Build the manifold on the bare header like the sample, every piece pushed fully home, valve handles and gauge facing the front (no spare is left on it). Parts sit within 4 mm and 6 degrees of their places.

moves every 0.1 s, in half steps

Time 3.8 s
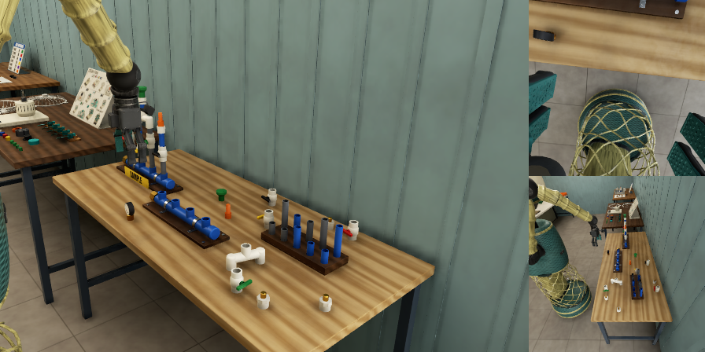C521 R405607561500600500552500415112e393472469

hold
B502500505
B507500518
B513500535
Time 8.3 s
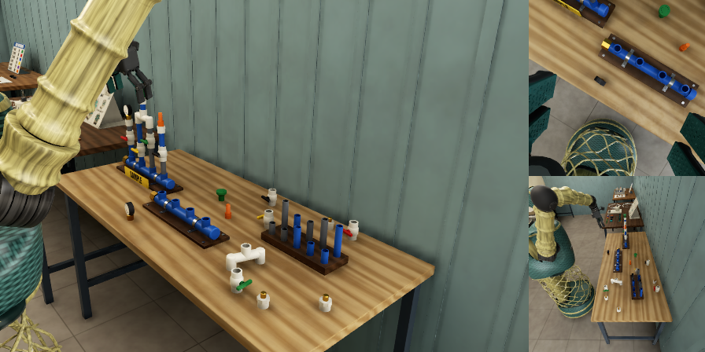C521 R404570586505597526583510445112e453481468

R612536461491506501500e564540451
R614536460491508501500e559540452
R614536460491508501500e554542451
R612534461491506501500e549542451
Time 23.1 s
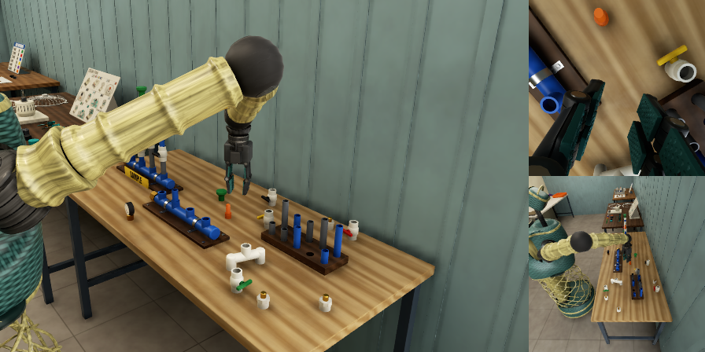C521 R484639586500600500599500489036e494530478

R621504450499458498500e532538430
R621504450499460498500e528540435
R620502451499460498500e524538440
R618504450499458498500e518534446
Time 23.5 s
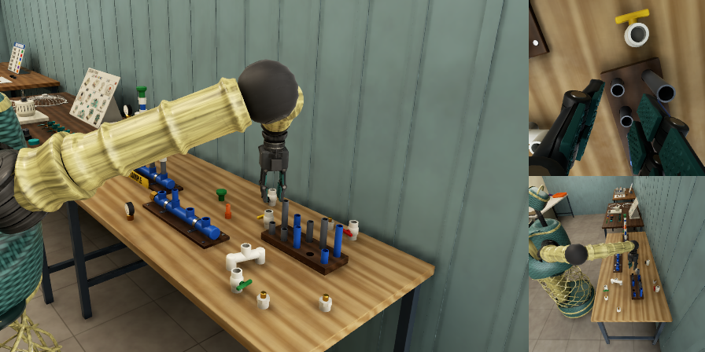C521 R511640574499600500598501520036e500539463

R615508452499460498500e515534455
R609510456501462497500e514534464
R591516463501468497500e512530475
R568522472499474498500e510528486
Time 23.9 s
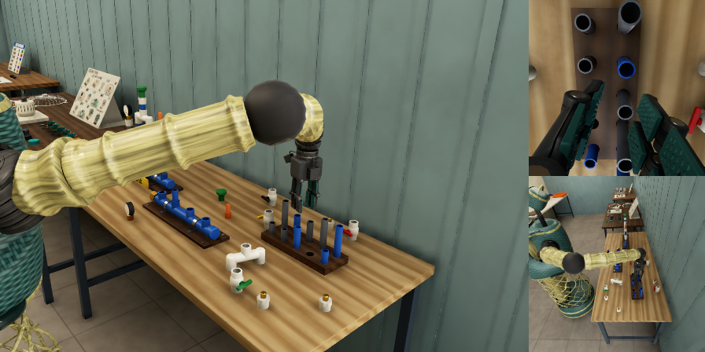C521 R533643565499600500589501545036e504547454

R540522484499482498500e507520495
R518518495501490497500
R504510499
hold
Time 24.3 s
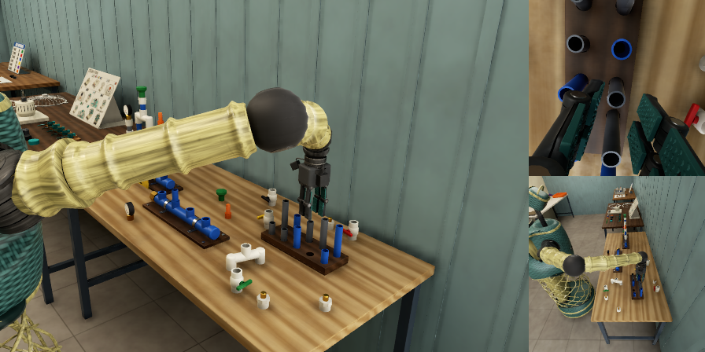C521 R537647563500600500586500551036e505550454

R497498502500500500500
hold
R498500501
R497508499
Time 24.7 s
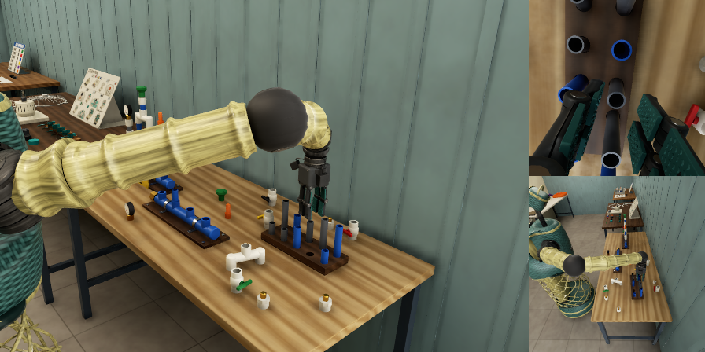C521 R537647564500600500586500551036e505550454

R496522501
R497538502
R497550502
R498550501
